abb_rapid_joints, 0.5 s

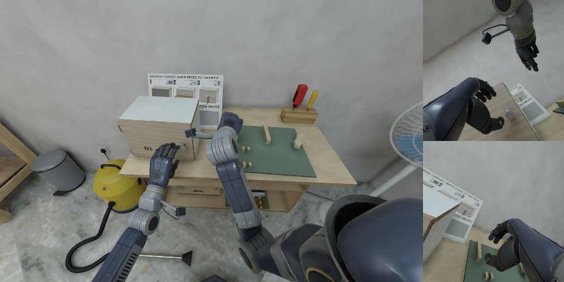R joints -10 24 -2 114 -43 -76 38, 557 -247 204, 54 -24 -81, 62 -53 58, 29, tips 14 25 124, 24 68 126, 6 69 125, -10 40 66, -22 39 59. L joints 47 17 -85 91 31 19 -15, 540 -43 142, 80 -53 -29, -24 16 -96, 49, tips 15 -14 124, 21 -79 125, 4 -79 125, -13 -79 122, -27 -81 109. Torso joints 581. Base. Head -20 43. Camera 111 -28 598, 69 -25 -68, -34 -94 0
T_ROB_R: MoveAbsJ [-10.0,23.8,-2.2,113.9,-42.8,-76.4,37.7], vmax, fine, tool0;
T_ROB_R: g_MoveTo 28.8;
T_ROB_R: Set_thumb [14.5,24.6,124.3];
T_ROB_R: Set_index [24.0,68.4,125.8];
T_ROB_R: Set_middle [6.3,68.6,125.2];
T_ROB_R: Set_ring [-10.1,40.1,66.0];
T_ROB_R: Set_little [-21.7,39.1,59.5];
T_ROB_L: MoveAbsJ [47.3,16.7,-85.0,90.9,30.7,18.6,-15.0], vmax, fine, tool0;
T_ROB_L: g_MoveTo 49.5;
T_ROB_L: Set_thumb [15.0,-14.4,124.3];
T_ROB_L: Set_index [21.0,-78.7,125.4];
T_ROB_L: Set_middle [4.1,-79.1,125.2];
T_ROB_L: Set_ring [-12.5,-79.2,121.8];
T_ROB_L: Set_little [-27.4,-81.2,109.4];
Set_torso [581.0];
Set_base [0.0,0.0,0.0];
Set_head [-20.0,42.9];

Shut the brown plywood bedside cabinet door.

T_ROB_R: MoveAbsJ [-10.0,23.8,-2.2,113.8,-42.8,-76.3,37.8], vmax, fine, tool0;
T_ROB_R: Set_thumb [14.5,24.7,124.4];
T_ROB_R: Set_middle [6.8,69.2,125.5];
T_ROB_R: Set_ring [-10.2,40.0,65.9];
T_ROB_R: Set_little [-21.4,39.2,59.6];
T_ROB_L: MoveAbsJ [58.0,15.9,-94.0,95.7,28.6,16.2,-13.5], vmax, fine, tool0;
T_ROB_L: g_MoveTo 50.1;
T_ROB_L: Set_thumb [15.0,-13.9,124.3];
T_ROB_L: Set_index [21.0,-78.8,125.4];
T_ROB_L: Set_middle [4.1,-79.3,125.2];
T_ROB_L: Set_ring [-12.5,-79.5,121.8];
T_ROB_L: Set_little [-27.4,-81.5,109.4];
